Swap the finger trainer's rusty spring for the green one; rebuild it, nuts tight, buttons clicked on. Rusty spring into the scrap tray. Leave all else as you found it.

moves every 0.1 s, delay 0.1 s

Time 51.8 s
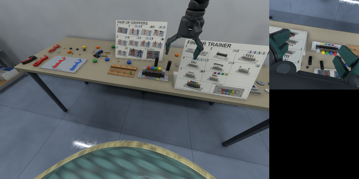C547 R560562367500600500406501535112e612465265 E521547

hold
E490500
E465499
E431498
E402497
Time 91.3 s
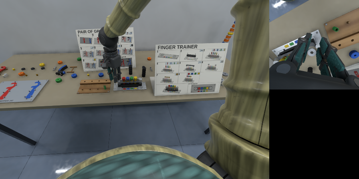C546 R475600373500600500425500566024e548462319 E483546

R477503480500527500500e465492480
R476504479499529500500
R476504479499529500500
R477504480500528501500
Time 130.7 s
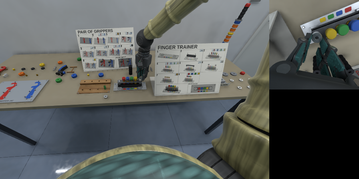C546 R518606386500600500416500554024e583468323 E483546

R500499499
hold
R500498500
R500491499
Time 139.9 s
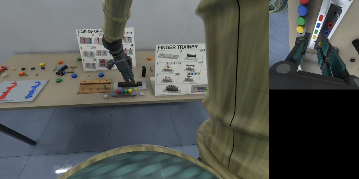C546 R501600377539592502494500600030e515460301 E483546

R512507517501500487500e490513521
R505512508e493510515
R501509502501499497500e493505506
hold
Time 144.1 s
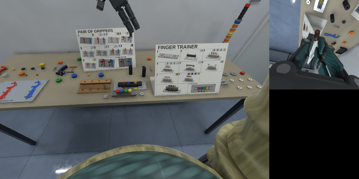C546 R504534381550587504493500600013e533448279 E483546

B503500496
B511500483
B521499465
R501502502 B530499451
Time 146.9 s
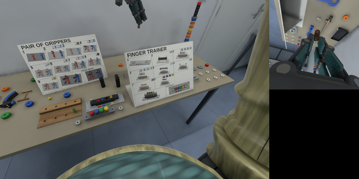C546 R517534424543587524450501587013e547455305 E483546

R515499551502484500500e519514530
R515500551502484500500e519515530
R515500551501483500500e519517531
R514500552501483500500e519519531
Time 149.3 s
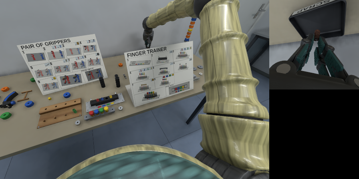C546 R538605497513587548403500525013e570510364 E483546

hold
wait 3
R499499500
R499498500
hold
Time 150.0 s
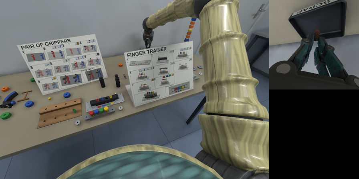C546 R538605497513587548403500525013e570510364 E483546

hold
hold
R499500500
R499502499
R499504499
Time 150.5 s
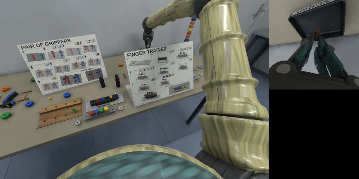C546 R538605497513587548403500525013e570510364 E483546

R500505500
R500505500
R500505500
R499505499
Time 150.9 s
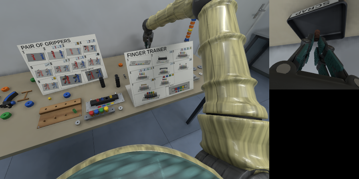C546 R538607497513587548403500525013e570511365 E483546

R499505499
R500505500
R500505500
R499505500
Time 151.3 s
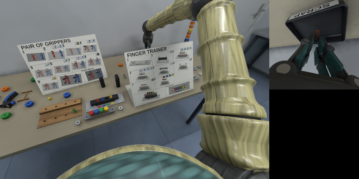C546 R538610497513587548403500525013e569511365 E483546

R499505499
R500505499
R500505500
R500505500
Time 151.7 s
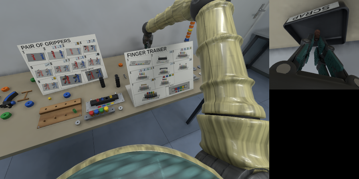C546 R538613497513587548403500525013e569512366 E483546

R500505500
R500505499
R500504499
hold
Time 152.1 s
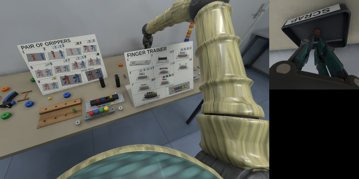C546 R538615497513587548403500525013e568513367 E483546

hold
R499499500500500500513
hold
hold
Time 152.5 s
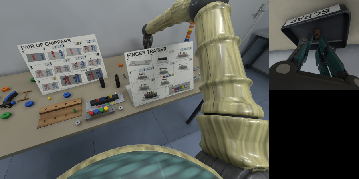C546 R538615497513587548403500525026e568513367 E483546

hold
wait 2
R500492500
R500481499e506494496
R500466499e508489493
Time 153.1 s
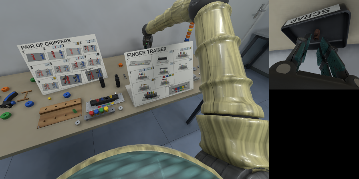C546 R538613497513587548403500525027e569512366 E483546

R500456499e507485491
R499449499
R499448499
R498448498
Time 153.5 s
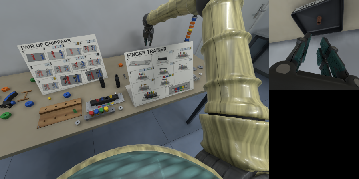C546 R538590497513587548403500525027e571504361 E483546

R498448497500501500500e502484489
R496448493500502500500e500483488
R494449490500503500500e496481487
R489451485500505500500e493479485
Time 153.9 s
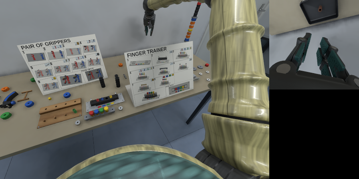C546 R537570495513587548404500527027e571496356 E483546

R486454479500506500500
R483460473500508500500
R479466467500510500500
R475476461499511500500
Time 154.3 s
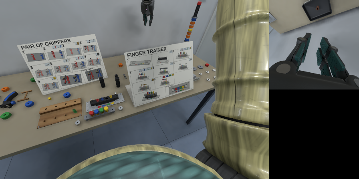C546 R530551485518586547407499537027e566484346 E483546

R473485458499512500500
R473495457499513500500e478477476
R472502456499514500500e477480477
R472508456499514500500e475482478
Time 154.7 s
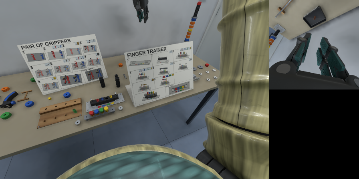C546 R517546464527586542417499555027e556473335 E483546

R472511456499513500500e473484479
R472513456499513500500e472487480
R472514456499513500500e472489480
R472514457499513500500e472490481
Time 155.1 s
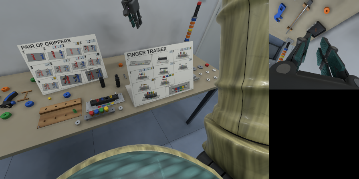C546 R506550447534586537427499569027e544466325 E483546

R473514457499513500500e472492482
R473515456499513500500e472493482
R472515456499513500500e471495482
R472515456499513500500e471496482
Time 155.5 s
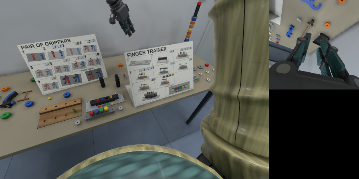C546 R494556428541586530442499581027e532463316 E483546

R472514457499513500500e472498483
R472514457499513500500e473498483
R472515456499513500500e473499483
R472515456499513501500e474500483
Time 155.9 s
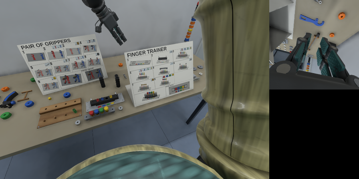C546 R482562409546586521459499591027e519462307 E483546

R473514456499514501500e478501485
R472514456499514500500e489502495
R472515457499513500500e499503506
R474515459499512500500e500504507
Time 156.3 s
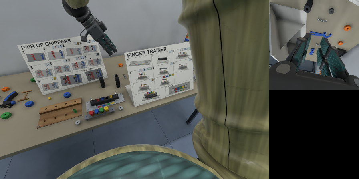C546 R469568388549586511480499598027e514462304 E483546

R477513462499512501500e492503499
R481509471499509501500e488502494
R488506482499506500500e491502496
R495504492
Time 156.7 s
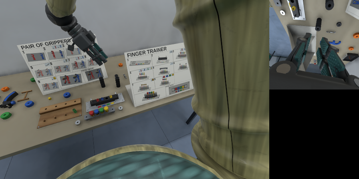C546 R461572376550586505492499600027e510463302 E483546

hold
hold
B500500501
B495500510
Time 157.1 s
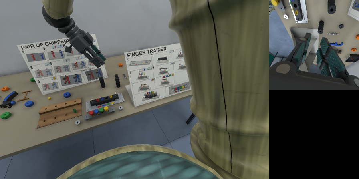C546 R460572375550586503494500600027e509463302 E483546

B486500526
R498499497 B477499543
B470498557
B466498564
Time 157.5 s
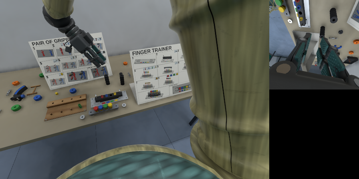C546 R460572374550587503494500600027e509463302 E483546

R500499499 B465498563
B468498557
B474499546
B482499531
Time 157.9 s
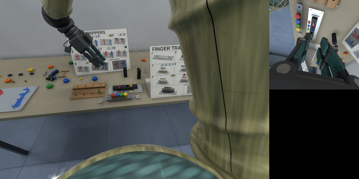C546 R460572374550586503494500600027e509463302 E483546

R502501502
R502501502
hold
hold
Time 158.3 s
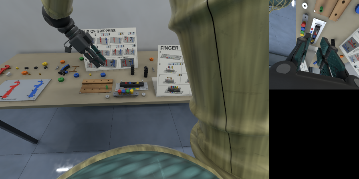C546 R460573375550586503494500600027e509463302 E483546

hold
hold
hold
hold
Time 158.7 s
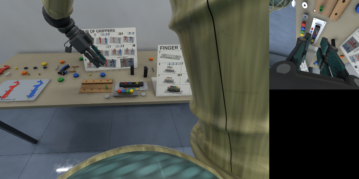C546 R460572375550586503494500600027e509463302 E483546

hold
R500506500500500500506
R501513500
R501524500
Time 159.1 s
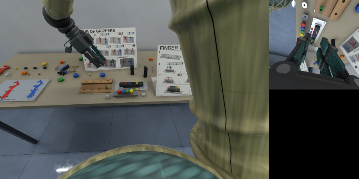C546 R460574375550587503494500600031e508464303 E483546

R502534500e491510511
R502541501500501500500e490512515
R502543501e489514517
R502541501e498515526
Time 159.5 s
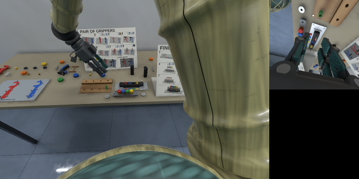C546 R461590375550586502495500600033e503469309 E483546

R502537500e503515527
R503527501e499511517
R501516499e496506507
R499506499
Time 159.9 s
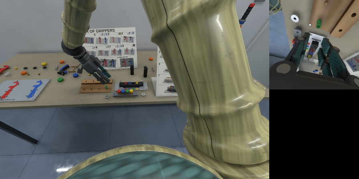C546 R462605375550586502495500600033e503474317 E483546

R500502500
hold
hold
R500504500500500500494
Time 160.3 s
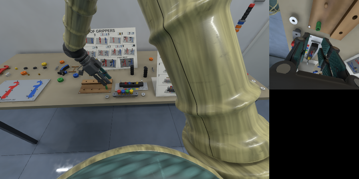C546 R462605375550587503495500600033e503474317 E483546

R500510500
R500515501
R500516501
R500514500e497507506
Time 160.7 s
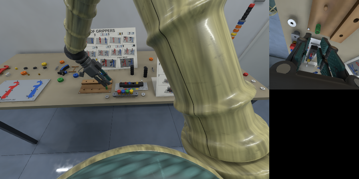C546 R462610375550586502495500600027e500477319 E483546

R500510499
R500505500
hold
hold
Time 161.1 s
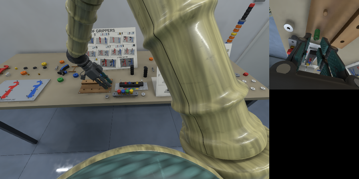C546 R462614375550586502495500600027e500478320 E483546

hold
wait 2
R501500499
hold
hold
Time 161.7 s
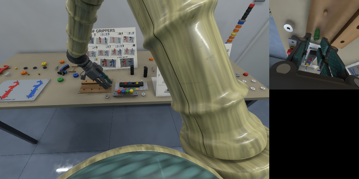C546 R462614375550587502495500600027e500478320 E483546

hold
R500500500500500500483
hold
hold
hold
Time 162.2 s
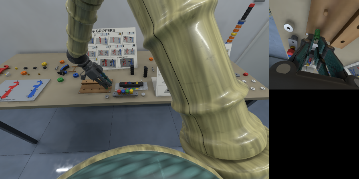C546 R462614375550587502495500600013e500478320 E483546

R500497500
R500491500
R500482500
R500473500e511488492
R503467500500500501500e517484491
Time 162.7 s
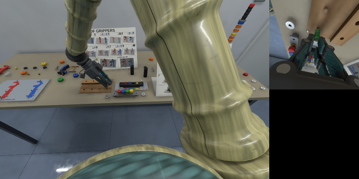C546 R462606375550587503495500600013e503475317 E483546

R509464501e522482489
R521472502500501503500e530482493
R536485504499501505500e539482498
R546496506499500507500e546483501
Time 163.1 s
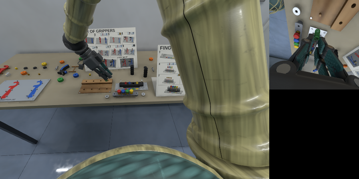C546 R472595376546589502495500600013e516467314 E483546

R549500506500500507500e549486502
R549500506500500507500e551488502
R550500506500500507500e552490501
R548501506500500507500e551492500
